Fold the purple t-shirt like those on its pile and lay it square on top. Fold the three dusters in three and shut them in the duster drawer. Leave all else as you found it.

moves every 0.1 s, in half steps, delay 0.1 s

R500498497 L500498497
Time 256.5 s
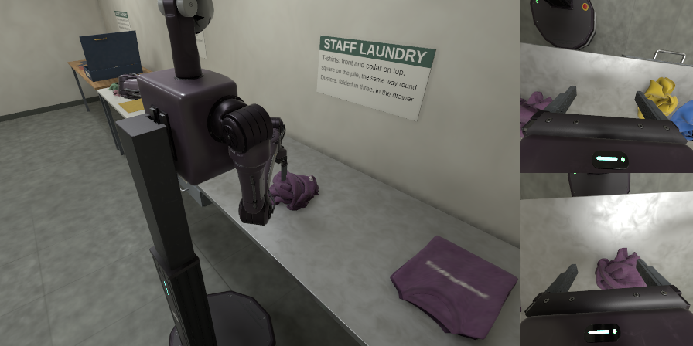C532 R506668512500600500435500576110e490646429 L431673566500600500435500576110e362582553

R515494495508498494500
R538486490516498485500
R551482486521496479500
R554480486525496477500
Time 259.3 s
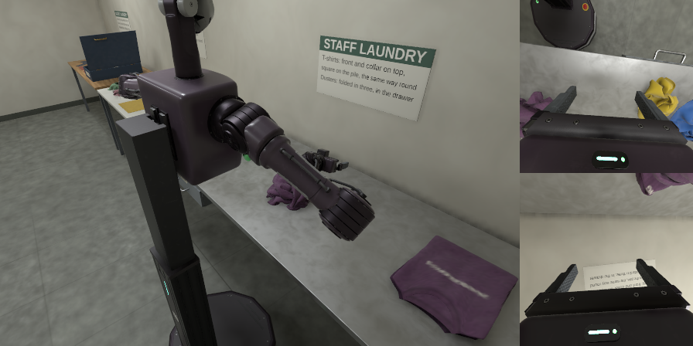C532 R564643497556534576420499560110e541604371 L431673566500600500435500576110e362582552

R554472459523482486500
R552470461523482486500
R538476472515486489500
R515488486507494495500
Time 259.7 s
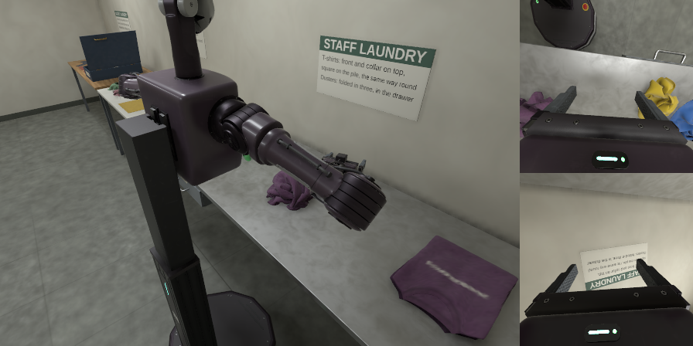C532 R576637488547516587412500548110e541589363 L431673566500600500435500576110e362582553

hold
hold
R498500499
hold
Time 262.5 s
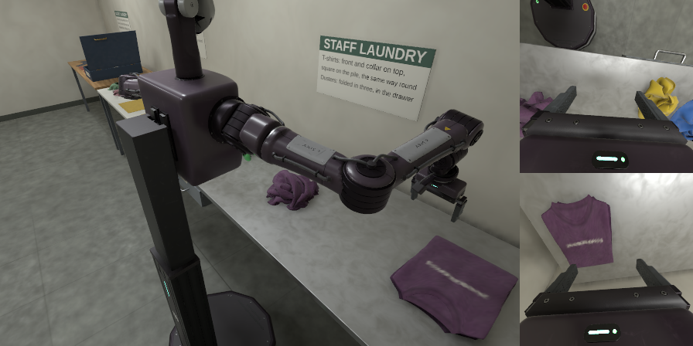C532 R621643420519596518442496582110e546582368 L431673566500600500435500576110e362583552

R511498478492504506500e517476520
R510500479492502506500e519472521
R511498478492504506500e517468523 Le503496505
R510500477492504506500e518470526 Le503498505
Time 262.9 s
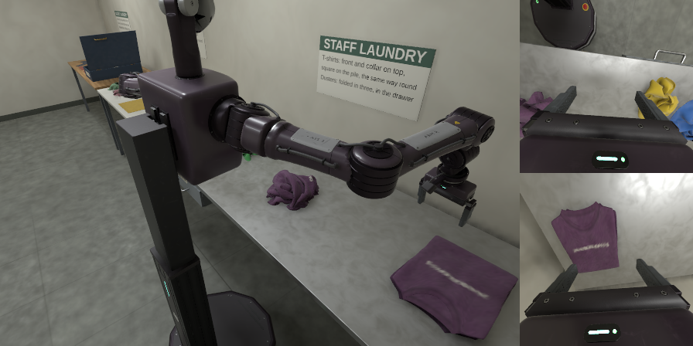C532 R624643416514598512444498583110e550576372 L431673566500600500435500576110e362582553

R510496477492504506500e518472528 Le502498504
R507496482e512482523
R502496491497502500500e507494514
Re503498508
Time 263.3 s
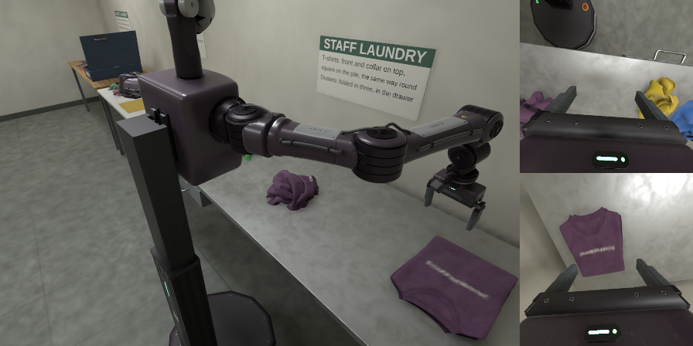C532 R627643412511599507447499585110e553570376 L431673566500600500435500576110e362582553

hold
R496498499500500500500
R497498500500500500467
R477506520500498500500
R447516547499498502500
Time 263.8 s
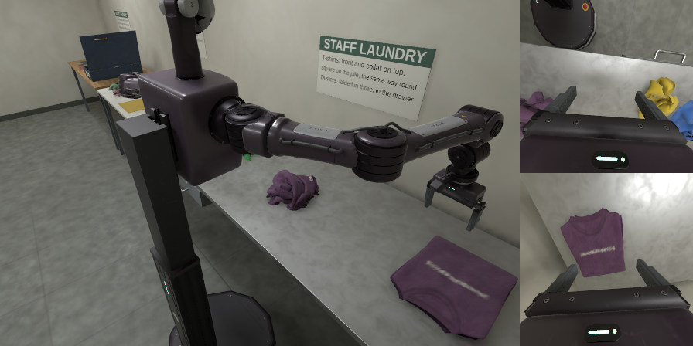C532 R626643411511599507447500585110e553570376 L431673566500600500435500576110e362582553

R428522562499498502500
R424522567499496502500
R427522566500496503500
R427522566499496504500
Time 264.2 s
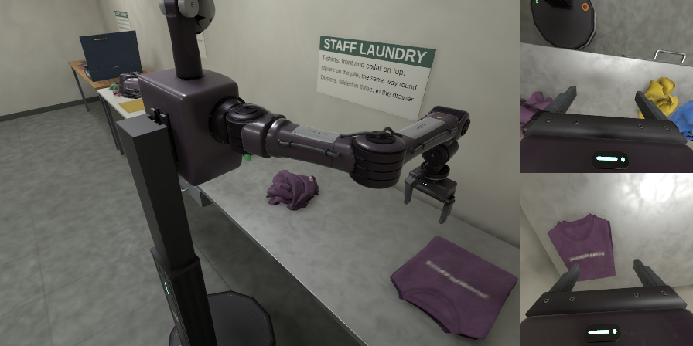C532 R614647424510599506445501584093e551572373 L431673566500600500435500576110e362582553

R427524564
R428522565499498502500
R428522565500498503500e516500524
R427522566500496503500e517500533 Le502504501
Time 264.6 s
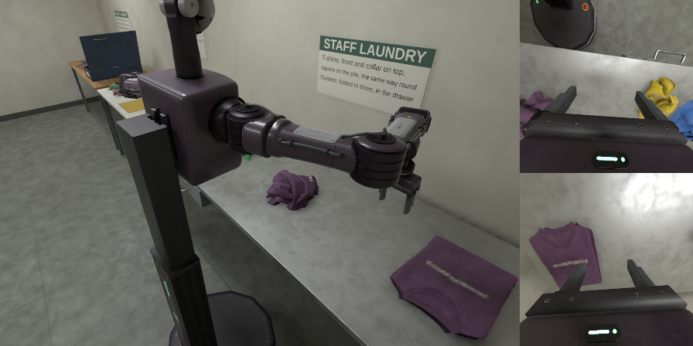C532 R598653439508600504444501583077e552573376 L431673566500600500435500576110e362582553

R427522564499496502500e520504538
R427524564499496502500e520510544
R428524565500498503500e522506551
R428524565499498504500e523502559
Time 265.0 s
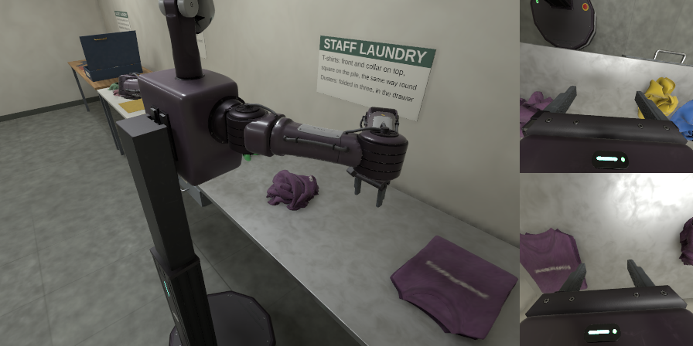C532 R583658454507600504442501581077e556574383 L431673566500600500435500576110e362583552

R430522563497496503500e522498564
R428522562499496502500e519502569
R427522564500496503500
R427522564
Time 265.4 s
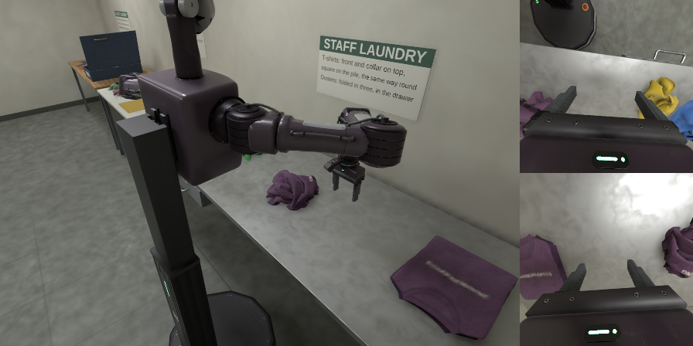C532 R568663469504600502440501580077e561574396 L431673566500600500435500576110e362583552

R430522563499498502500
R430522563499496502500
R430524563500496503500
R428524562500498503500e491518587
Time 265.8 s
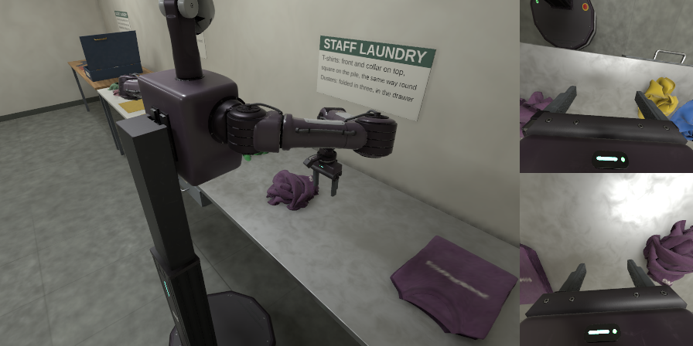C532 R550669485503600501438501578077e563580418 L431673566500600500435500576110e362583552

R428522562499498502500e485514590
R430522563499496502500
R428524562500496503500
R431522562500498503500
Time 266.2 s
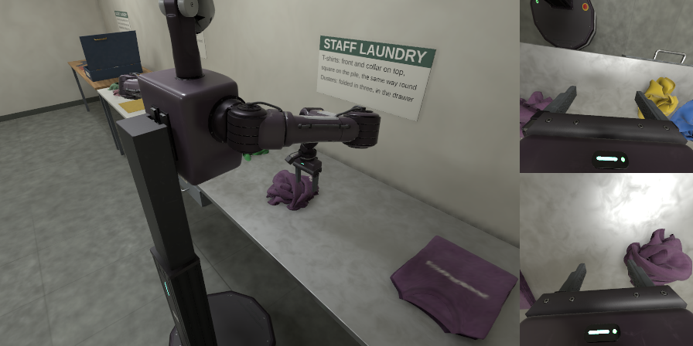C532 R537674498501600500436501577077e561583433 L431673566500600500435500576110e362583552

R452514540499498502500
R480504514
hold
hold
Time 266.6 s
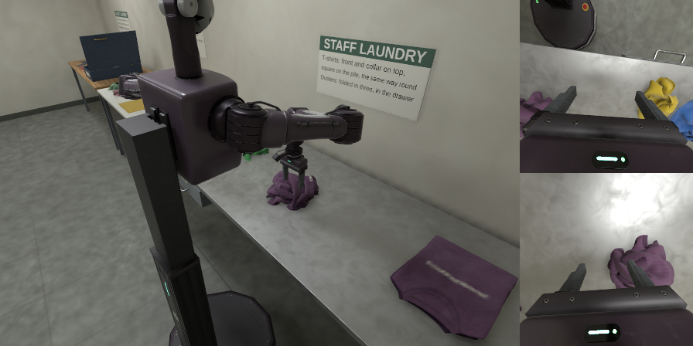C532 R527677508500600499435501576077e556586445 L431673567500600500435500576110e362583552

hold
R498500499
R492506506500498500491
R473528522500488500500
